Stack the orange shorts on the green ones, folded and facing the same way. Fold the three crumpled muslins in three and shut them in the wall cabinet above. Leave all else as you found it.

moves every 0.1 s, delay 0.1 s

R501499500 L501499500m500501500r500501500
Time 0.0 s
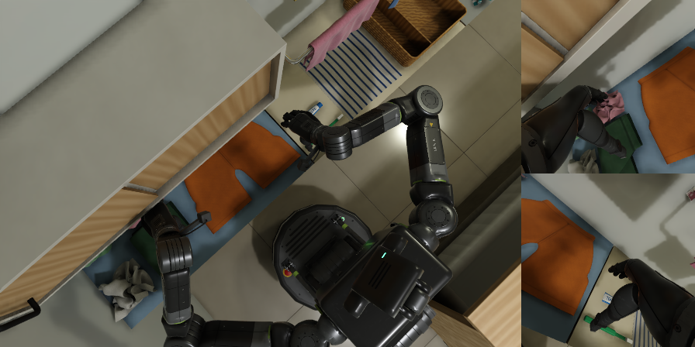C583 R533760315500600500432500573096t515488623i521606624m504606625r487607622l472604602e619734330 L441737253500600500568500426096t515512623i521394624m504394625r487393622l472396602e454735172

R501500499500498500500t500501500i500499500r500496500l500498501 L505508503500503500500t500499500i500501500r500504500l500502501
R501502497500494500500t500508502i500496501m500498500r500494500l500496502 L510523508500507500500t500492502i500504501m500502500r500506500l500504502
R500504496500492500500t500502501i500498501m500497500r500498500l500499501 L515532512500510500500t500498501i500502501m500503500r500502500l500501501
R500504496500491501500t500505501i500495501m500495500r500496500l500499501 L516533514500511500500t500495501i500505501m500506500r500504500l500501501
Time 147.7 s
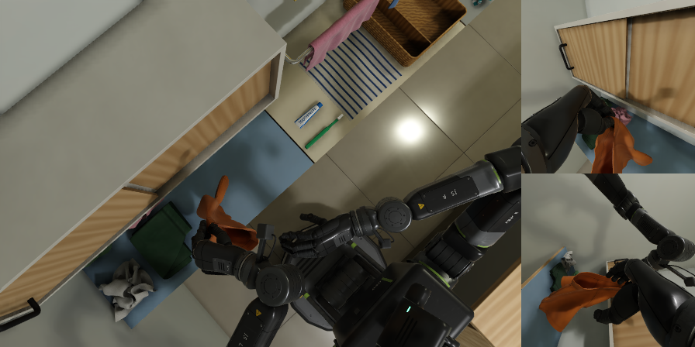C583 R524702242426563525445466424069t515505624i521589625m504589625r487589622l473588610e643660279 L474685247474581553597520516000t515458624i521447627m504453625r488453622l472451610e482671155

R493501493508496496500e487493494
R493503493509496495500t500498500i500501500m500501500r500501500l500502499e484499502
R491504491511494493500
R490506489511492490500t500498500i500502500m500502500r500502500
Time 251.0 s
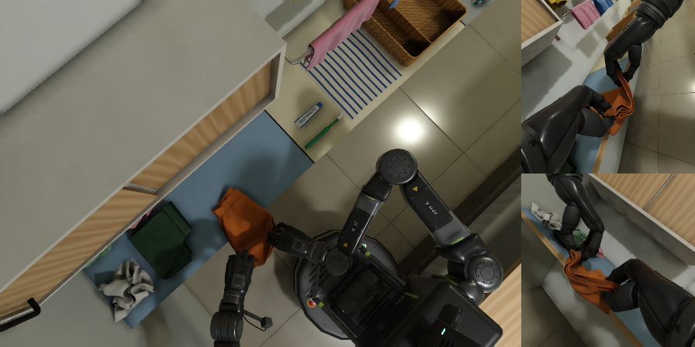C583 R513770235454587519420450533000t517541623i521556625m505551626r487548622l472550610e596724284 L493769217506597523479524405000t517454621i522440626m504442625r487447621l472446610e489730105

hold
hold
hold
hold
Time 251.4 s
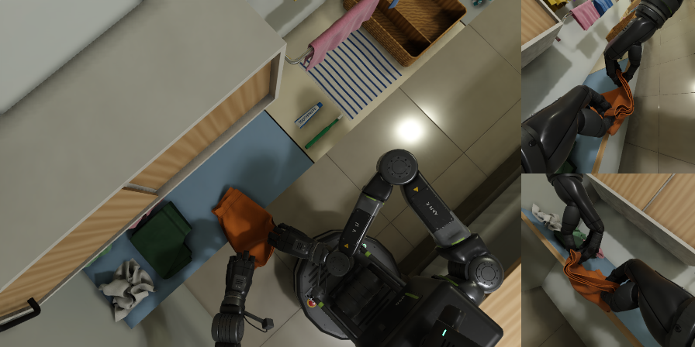C583 R514769234454587519420450532000t517541623i521556625m505551626r487548622l472550610e595723284 L494768216505597524479524405000t517454621i522440626m504442625r487447621l472446610e489729105

hold
hold
R497491504498500499500 L498492503499499500500
R492485509497500497500 L493486507498497499500
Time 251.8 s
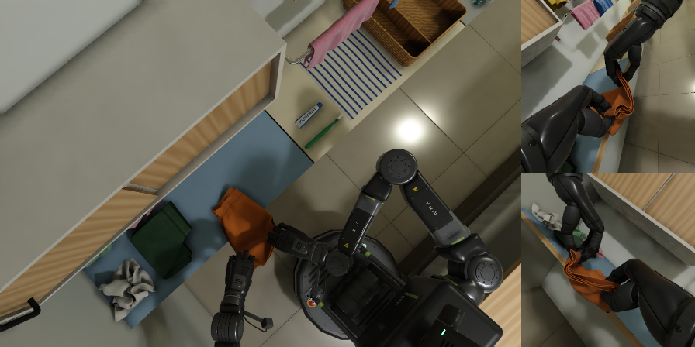C583 R514769234454587519420450533000t517541623i521556625m505551626r487548622l472550610e596723284 L494768216505597524479524405000t517454621i522440626m504442625r487447621l472446610e489729105

R489482512496500496500 L491483510498497499500
R489484512496500496500 L491484510498497499500
R488484512497500496500 L491485510498497499500
R488486511497500496500e502486501 L490487509497497499500
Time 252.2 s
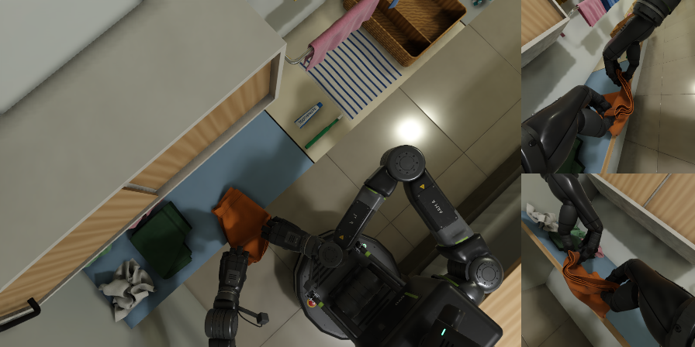C583 R509763239459590514417457535000t517541623i521556625m505551626r487548622l472550610e598719286 L489762220506598521484521404000t517454621i522440626m504442625r487447621l472446610e487728110

R488487512496500496500e502487500 L490489510498497498500
R488488513496500496500e502489500 L489490510498497498500
R487490513496501496500 L489490511498497499500
R487491513497501496500 L489491511498498499500
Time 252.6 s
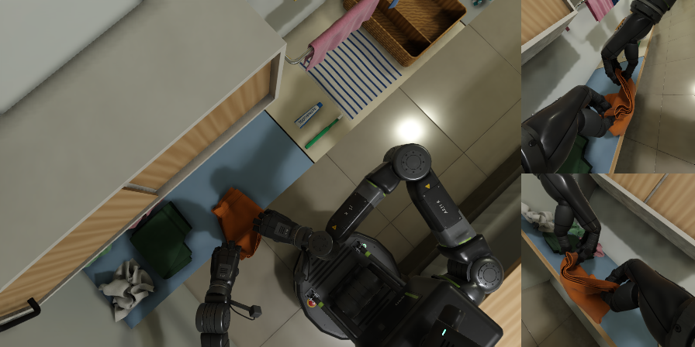C583 R503758244465593509414464538000t517541623i521556625m505551626r487548622l472550610e599713286 L484758224508598518489519402000t517454621i522440626m504442625r487447621l472446610e485727116

R486490513497500496500 L488492512499498499500
R485491513496500496500 L487492512499497499500
R485493514496501496500 L487493512498497499500
R485493515497501497500 L486494512498498499500
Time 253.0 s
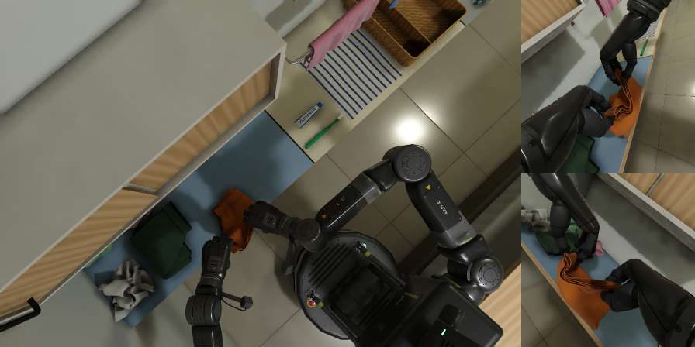C583 R497755250471596504413472540000t517541623i521556625m505551626r487548622l472550610e597711285 L479755229510598516492516402000t517454621i522440626m504442625r487447621l472446610e483727122

R485494515497501497500 L486495513499498499500
R486495513497501496500e493495494 L487495512499497500500
R491497508 L492497508499498500500
R498498503499500500500 L498498502
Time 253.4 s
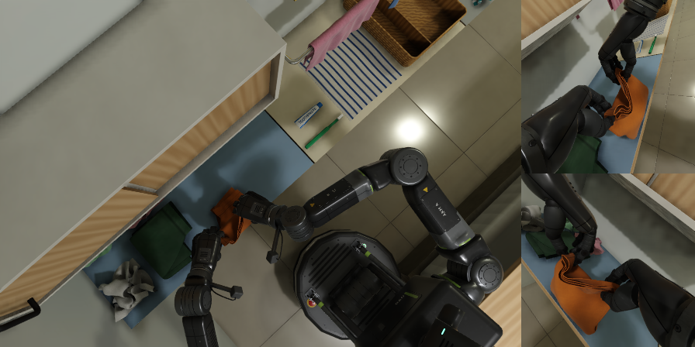C583 R490753255477597500412479542000t517541623i521556625m505551626r487548622l472550610e594710283 L472753234511598514496514401000t517454621i522440626m504442625r487447621l472446610e482726130

hold
hold
hold
hold
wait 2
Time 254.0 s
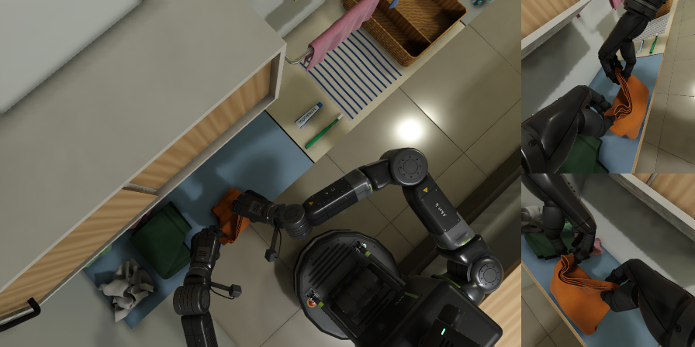C583 R490753256476597499412479542000t517541623i521556625m505551626r487548622l472550610e594710282 L472753234511598514496514401000t517454621i522440626m504442625r487447621l472446610e482726131

R503505498499501498500 L503505497499499499500
R505512496498501497500 L504512494498498498500
R505516495497501497500 L504516493497497498500e501503493
R504516496496501497500 L503515495497496498500e500500497
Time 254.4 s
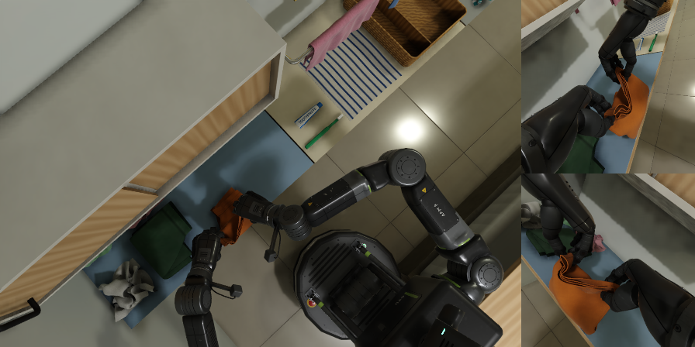C583 R491757254479598498412482543000t517541623i521556625m505551626r487548622l472550610e594711282 L473757233513598512498512401000t517454621i522440626m504442625r487447621l472446610e482727130

R503516498496502497500 L502515497497496498500
R502515500497502497500 L502516498497497497500
R500516500496501496500 L501516498497496497500
R499516501496501496500 L500516499496495497500
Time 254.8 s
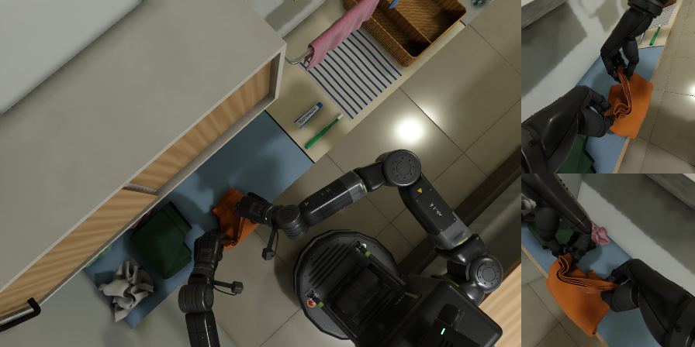C583 R491764253484598493412489546000t517541623i521556625m505551626r487548622l472550610e593715282 L473764231516598508504508400000t517454621i522440626m504442625r487447621l472446610e482728128

R499516501495502496500 L499516500496495498500
R499516502496502496500e493506495 L500516500496495498500
R498516502496502496500 L499516500496495497500
R497514503496502496500 L498515501496495497500
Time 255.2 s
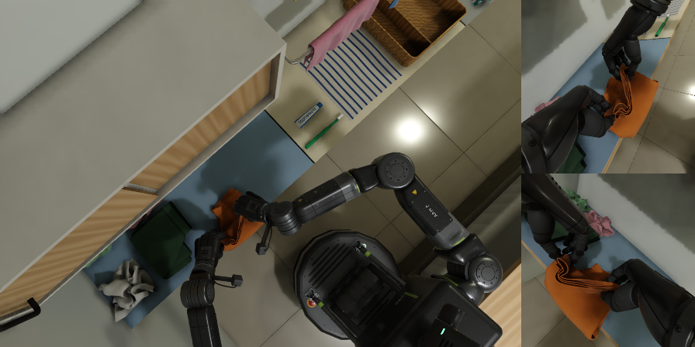C583 R490772254490599487413497549000t517541623i521556625m505551626r487548622l472550610e590719281 L473772231520598504511502401000t517454621i522440626m504442625r487447621l472446610e482730129

R496515504496503496500 L496515502496495497500
R494514506496503497500 L495514504496495497500
R493513508496503497500 L493513506495495497500
R493511508496502498500 L492512506496495497500
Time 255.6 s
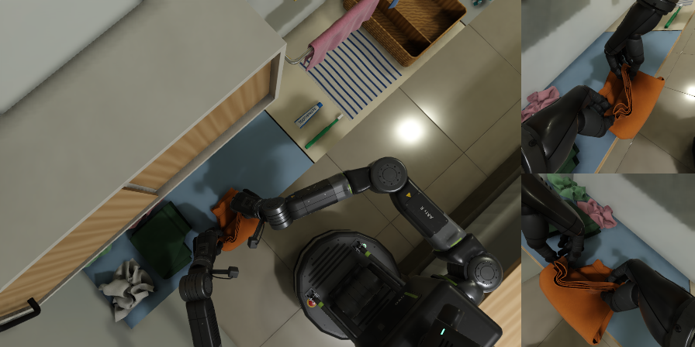C583 R488778255494598481415505552000t517541623i521556625m505551626r487548622l472550610e588723278 L471778232524597500518496402000t517454621i522440626m504442626r487447621l472446610e482732133

R496506505498501499500 L496507504
L500501501499499500500
R501498500 L501498500
hold
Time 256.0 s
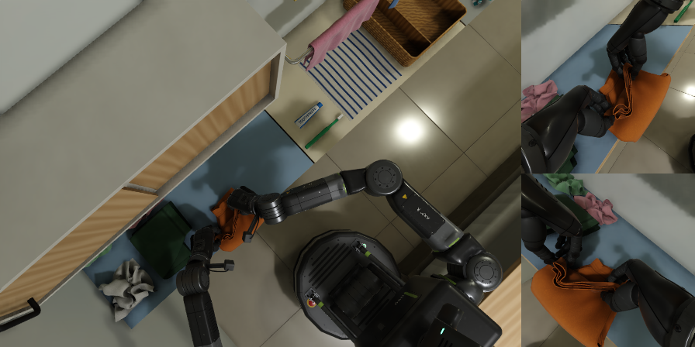C583 R486781257496597478416509553000t517541623i521556625m505552626r487548622l472550610e586725276 L469781234527596497522491403000t517454621i522440626m504442626r487447621l472446610e482733136

R501499500
Rt502525488m500489495 Lt502479490
R501499500t501518492i499489496m500493496r500502500l500502500 Lt501486494i499515495m501507497r500499500l500498500
R500499501t499505499i500496499m499500498r500507500l500503499 L501499500t499501500i499507498m500502499r500495500l500495500
Rt498492501i500504500m499510499r500513500l500510500 L500499501t498513503i499499499m500497500r500491500l500495499
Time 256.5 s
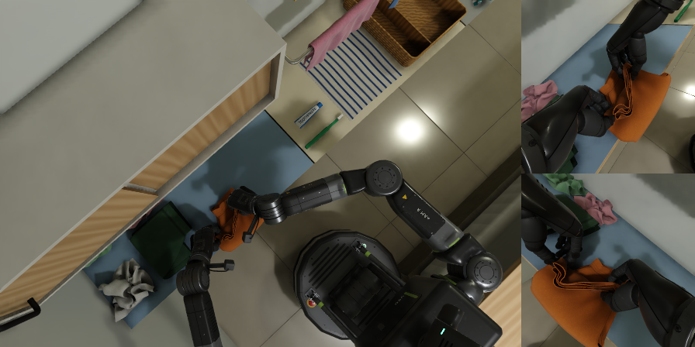C583 R486781257496598478416508553000t517541623i521557625m505552626r487549622l473551610e586725276 L469781234527596497522491403000t517454622i522440626m504441626r487446621l472445609e482733137

R500499501t498494501i500501500m500506499r500507500 Li499501499m500499500r500494500l500494500
R499499501t498488501i500507500m500510499r500509500l500508500 L501499501t498516502i500494500m500493500r500492500l500493500
R499499501t499491501i500507500m500507500r500508500l500509500 L501499501t499509501i500494500l500492500
Lt500504500
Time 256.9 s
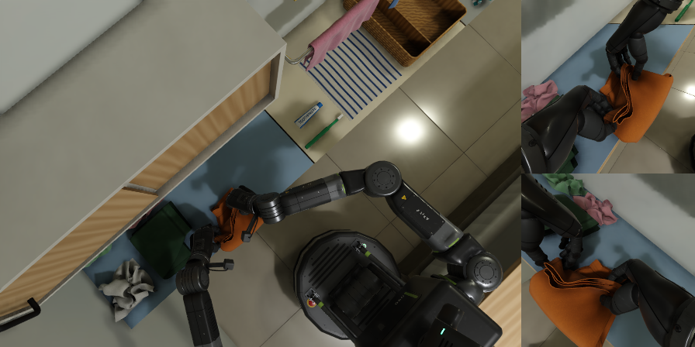C583 R485782258496597478416508553015t515532624i521562625m504562625r487561622l472561609e585725276 L468782234527596497522491403018t515470625i521438625m504437626r487437621l472436609e482733137

Rt501498500l500505500 Lm500499500
hold
hold
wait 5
R498499503502501503500t500499500i500501500m500501500r500501500l500501500 L498499502503498501500t500501500i500499500m500499500r500499500l500499500
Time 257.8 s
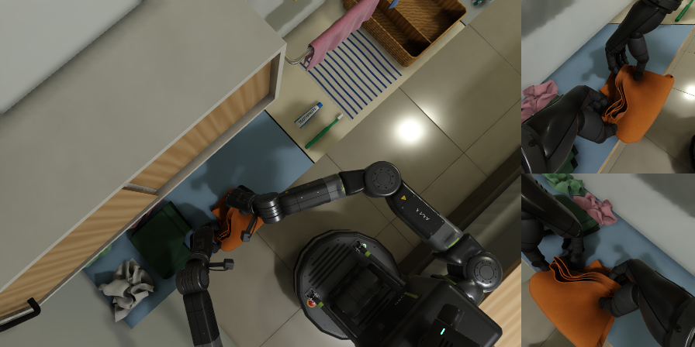C583 R485782258496597478416508553022t515528624i521566625m504565625r487566622l472568609e585726276 L468782234527596497522491403022t515472624i521434625m504435625r487434621l472432609e482733137

R494499507503501506500t500498500i500502500m500502500r500502500l500502500 L494501505507495502500t500502500i500498500m500498500r500498500l500498500
R492499508504500507500 L492501505508494502500
R491498508504500507500t500498500m500502500r500502500l500502500 L491500506508495502500t500502500m500498500r500498500l500498500e501502495
R490498507504500506500i500501500 L490499506507495502500i500499500
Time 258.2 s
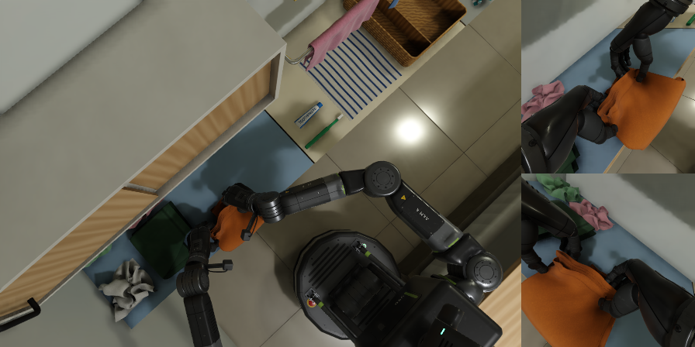C583 R482782260490598482416501554026t515527624i521567625m504567625r487568622l472569609e585726276 L466782236525597506527499404025t515473624i521433625m504433625r487433621l472431609e483734135

R490498507504500505500t500499500i500501500l500502500 L489498506506496503500t500502500i500499500m500499500r500498500l500498500
R491498508504500505500t500499500m500501500 L489497506505497503500i500499500l500499500
R492497507504500505500t500498500i500502500m500502500r500502500l500502500 L490496506505497503500i500499500m500499500l500499500
R495496505504500504500e497497498 L492495504504498503500t500501500i500499500
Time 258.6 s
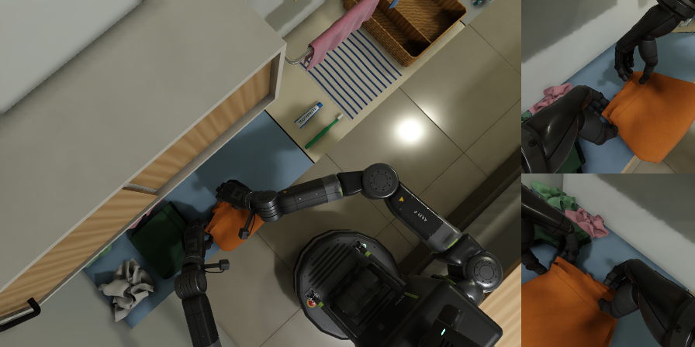C583 R476781264481597488416490553028t515525624i521568625m504569625r487569622l472571609e584727275 L460782240520596517533510406029t515475624i521431625m504431626r487430621l472429609e483735135

R498494502504500503500t500497500i500503500m500502500r500503500l500502500 L494494501503498503500t500502500i500498500m500498500r500499500l500498500
R501492500503499502500 L496492500502499502500
R503489500503499502500t500497500i500503500m500503500r500502500l500503500 L497489500502500502500r500498500
R505486501503499502500m500502500 L498487500501500502500
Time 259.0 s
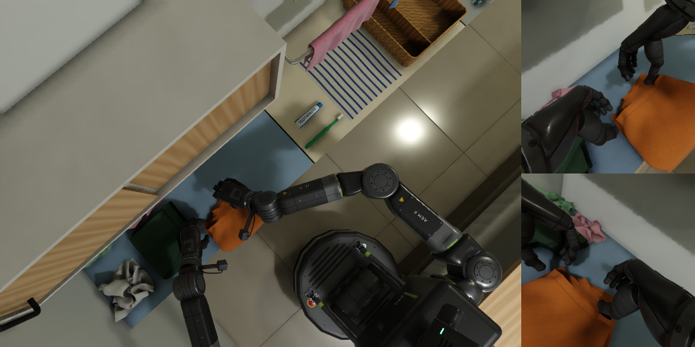C583 R475779265477597493416484552034t515522624i521572625m504571625r487572622l472573609e584726275 L457780240517596522535515407032t515477624i521430625m504430626r487429621l472427609e483735134

R505485502503499501500t500497500i500502500m500503500r500503500l500503500 L498484499501499502500t500501500i500499500m500499500l500499500
R506483502503499501500 L499482499501499502500
R507482501503499501500 L499483499
R505488500 L501489499500500501500
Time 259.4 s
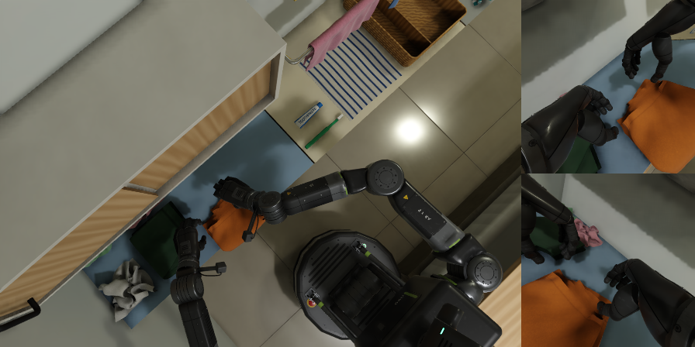C583 R477774266476597497416481550039t515520624i521574625m504574625r487575622l472576609e586723277 L455774240514596523535517408034t514477624i521429625m504429626r487428621l472426609e482734133

R503495501
L501499500
hold
hold
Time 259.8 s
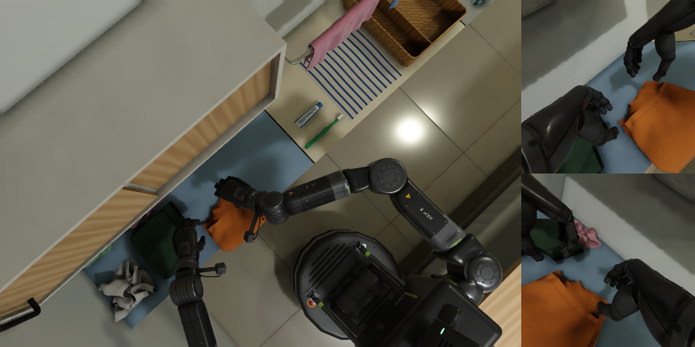C583 R478771266476597498416480550040t515519624i521574625m504575625r487575622l472577609e587721278 L455772240514596523535517408034t514478624i521429625m504429626r487428621l472426609e482733133

L502498500e501507502
Le503517504
Le504523506
Le505524507
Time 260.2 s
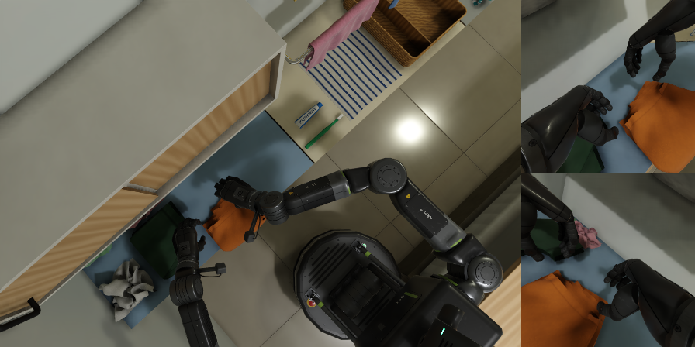C583 R478771266475597498416479550040t515519624i521574625m504575625r487575622l472577609e587721278 L455772240514596523535517408034t514478624i521429625m504429626r487428621l472426609e483736133

Le506524508
Le507524510
Le508525511
L502499500e508525513
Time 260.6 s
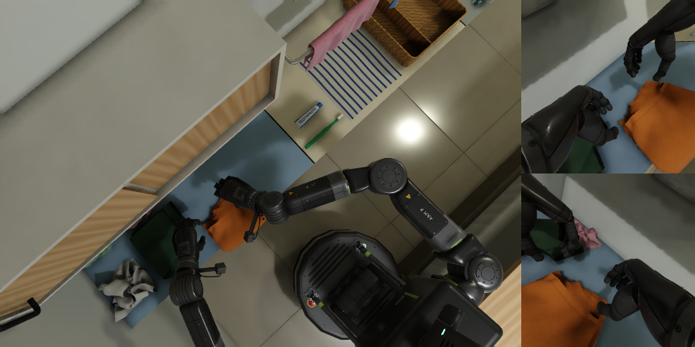C583 R478771266475597498416480550040t515519624i521574625m504575625r487575622l472577609e587721277 L455772240514596523535517408034t514478624i521429625m504429626r487428621l472426609e485746136

Le509524515
Le511523517
Le512522518
Le513522520
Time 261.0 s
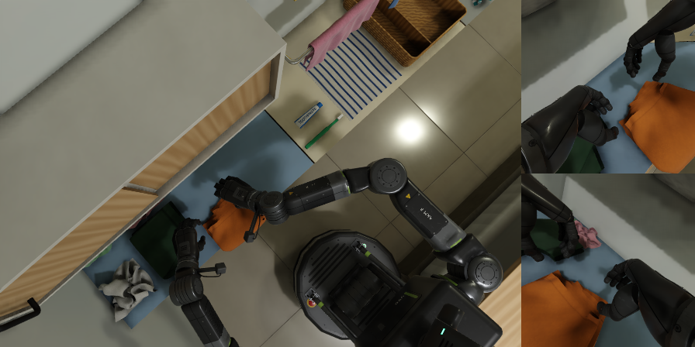C583 R478771266475597498416480550040t515519624i521574625m504575625r487575622l472577609e587721277 L455772240514596523535517408034t514478624i521429625m504429626r487428621l472426609e489756141

Le513520522
Le514518524
Le515517525
Le513512521
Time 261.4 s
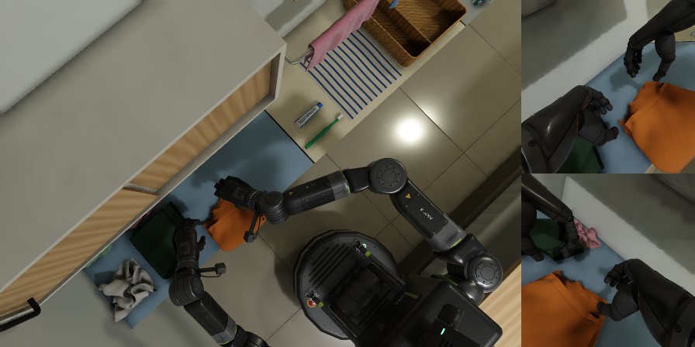C583 R478771266476597498416480550040t515519624i521574625m504575625r487575622l472577609e587721277 L455772240514596524535517408034t514478624i521429625m504429626r487428621l472426609e495765150

hold
hold
hold
hold
R502498499501501501500i500501500l500501500 L501497499
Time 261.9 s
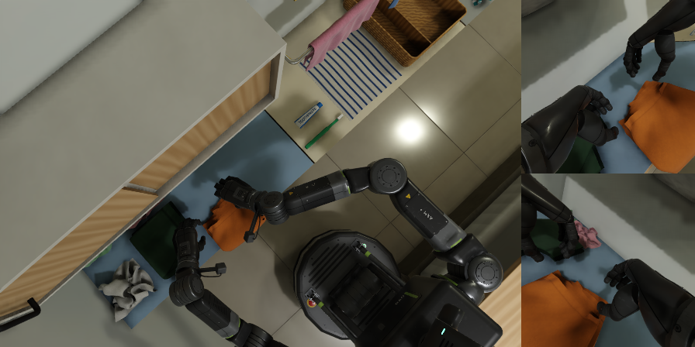C583 R478771266476597498416480550040t515519624i521574625m504575625r487575622l472577609e587721277 L455772240514596523535517408034t514478624i521429625m504429626r487428621l472426609e499768155

R505493494505504501500t500498500i500503500m500502500r500502500l500503500 L498492494501499502500
R509488489510507500500t500497500m500503500 L494486489503497504500
R511487484513508500500t500495500i500504500m500504500r500504500l500504500 L492484485504495504500
R511490482513508501500t500497500i500502500l500502500e488487488 L493485484504495504500
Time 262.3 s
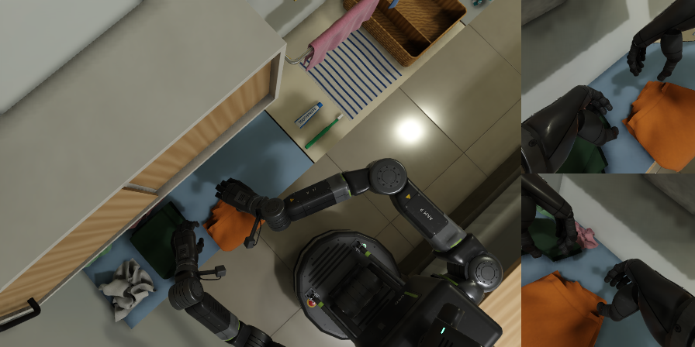C583 R479769264475597507419475552044t515518624i521576625m504576625r487577622l472579609e586719277 L454769238510596525536520409034t514478624i521429625m504429626r487428621l472426609e498768153

R511492481513509501500t500495500i500505500m500504500r500505500l501504500 L494487484503495504500
R512495481513509500500t500498500i500502500m500502500r500502500l501502500 L495489485503495504500
R513497479513509500500t500495500i500505500m500505500r500505500l500505500e484502481 L495489484503495504500
R514499477513509500500t501498500i500502500m500502500r500502500l500502500e483511480 L496490483503496504500
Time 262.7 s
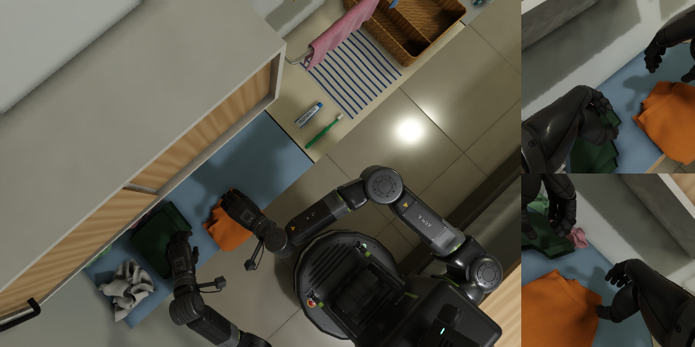C583 R484765257476593528426464557053t514513624i521581625m504581625r487581622l473583609e581714271 L450764231503595531542527413034t514478624i521429625m504429626r487428621l472426609e498770147

R516503473512509500500t501494500i500506500m500506500r500506500l500505500e482520478 L496491482504495505500
R516507470512509499500t500498500i500502500m500502500r500502500l500501500e481527475 L496493481504495505500
R516511468512510498500t500494500i500506500m500506500r500506499l500505499e481532470 L497494480505495505500
R516515469512510498500t500498500i500502500m500502500r500501499l500501500e483534466 L499495480504495504500
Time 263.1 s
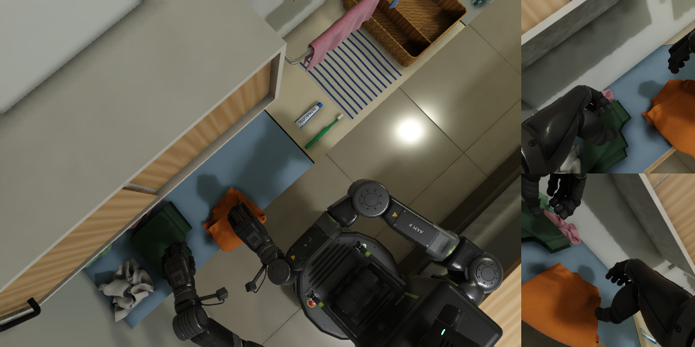C583 R490766247481586547433453558062t515508624i521586625m504586625r487586622l472588609e574722262 L447761224494593536546535418034t514478624i521429625m504429626r487428621l472426609e499773140

R512516474510509499500t500494500i500505500m500505500r500505500l500505499e487532467 L500496482504495504500
R508517480509507500500e490529470 L500497485503496504500
R505519486506505500500e494527476 L501500487503497503500
R502519490504503499500e498526480 L501499489502498503500
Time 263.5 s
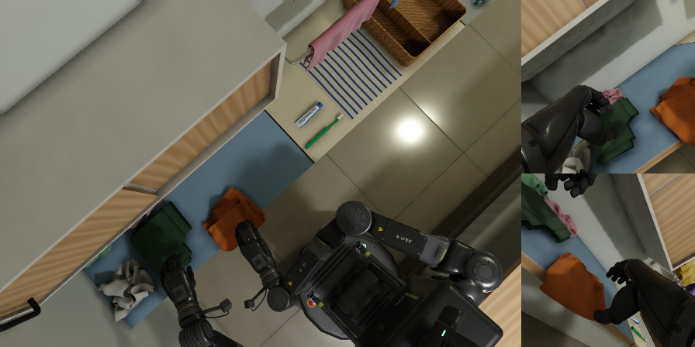C583 R495773236490578562440445559073t515503624i521591625m504591625r487591622l472591608e568735249 L446759216486590541549542424034t514478624i521429625m504429626r487428621l472426609e503776134

R501521493503503499500e500526482 L502498490502498502500
R500520495503502500500e501524483 L502498492502498502500
R500513497502501500500e501515489 L502499495
R501504499 L501498499500499501500
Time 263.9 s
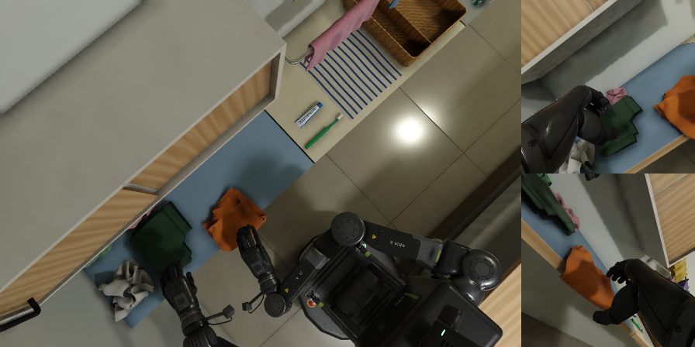C583 R495782233493575566442443558074t515502624i521591625m504591625r487592622l473592608e568746242 L446759212481588543550547427034t514478624i521429625m504429626r487428621l472426609e506779130

L501499500
hold
R501499500t500498500i500502500m500502500r500502500l500503499
R499503503501500501500m500503500l500504499e501507497
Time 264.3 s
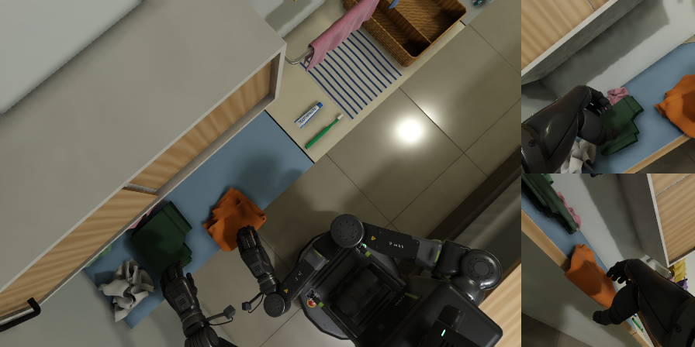C583 R495783233494574567442443558074t515502624i521591625m504591625r487592622l473592608e568747241 L446759212480588543550547427034t514478624i521429625m504429626r487428621l472426609e506779129

R496507506e503513496
R495508509501500501500t500498500i500503500m500503500r501503500l500503499e504514497
R495506509501500502500e503510497
R494504509502500502500t500497500i500503500m500503500r500503500l499504498e502507497
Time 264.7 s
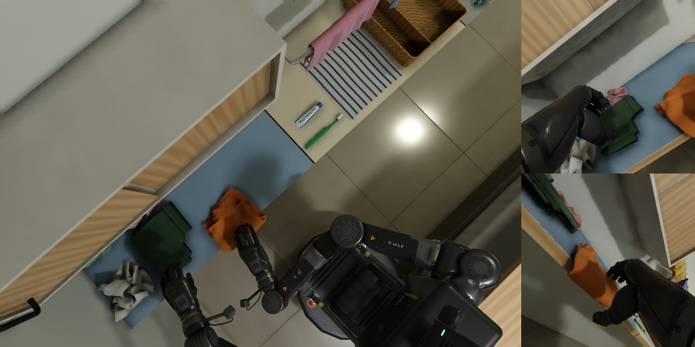C583 R493786235493573568443442558080t515499624i521594625m504594625r487595622l473594607e569751240 L446759211480588543550547427034t514478624i521429625m504429626r487428621l472426609e506779129

R493502509502500502500e501506496
R493501509t500498500i500502500r500502500l500502499e501505496
R493500510501500502500m500501500e501504496
R493500510t500499500e501504496
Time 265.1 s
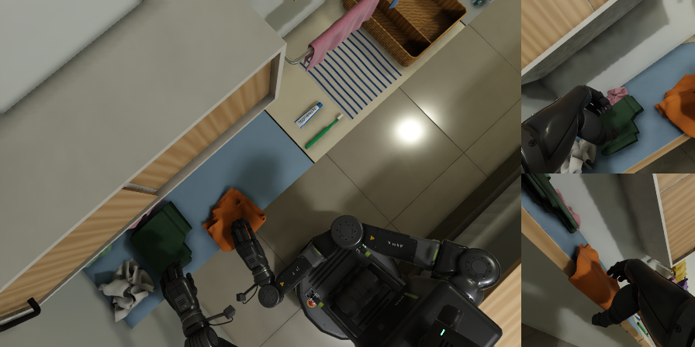C583 R490788239492572569444439557086t515496624i522597625m504597625r487598622l472598605e570754239 L446759211480588543550547427034t514478624i521429625m504429626r487428621l472426609e506779129

R493499509501500502500e500504496
R496499506501500501500
hold
R501498500
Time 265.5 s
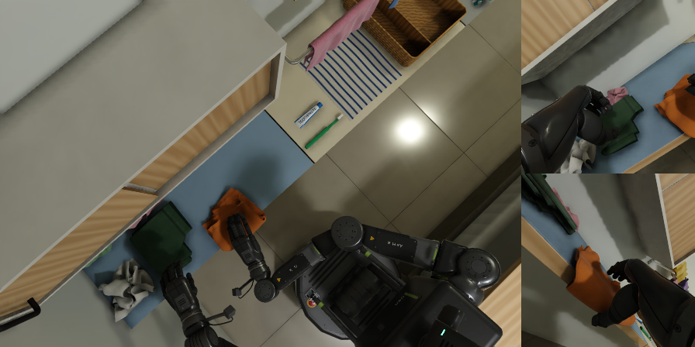C583 R486788243491571570446437556088t515495624i522598625m504598625r488598622l472598605e570755238 L446760211480588543550547427034t514478624i521429625m504429626r487428621l472426609e506779129

hold
Rt500502500r500498500l500501500
R500499501t500507501i499497500m500499500r500494500l500497502
R499500502t500503500m500498500r500499500l500501500e501504497
R499500502t500504500r500496500l500497502e501504497
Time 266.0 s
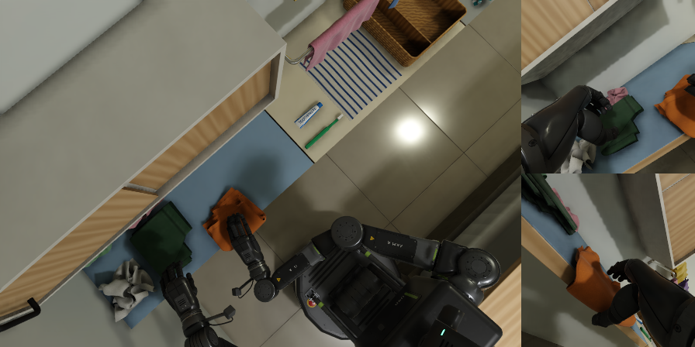C583 R486788243490571570446437556085t515498624i521597625m504598625r488596622l472598606e570755238 L446759211480588543550547427034t514478624i521429625m504429626r487428621l472426609e506779129

R500500502t501510501i500495501m500496500r500496500l500495502e501502498
R500498502t500503500i500496500m500495500r500497500l500496502
Rt500505500i500497500m500498500r500497500l500496502
R501497500t500514499i500493500m500497500r500497500l500497501
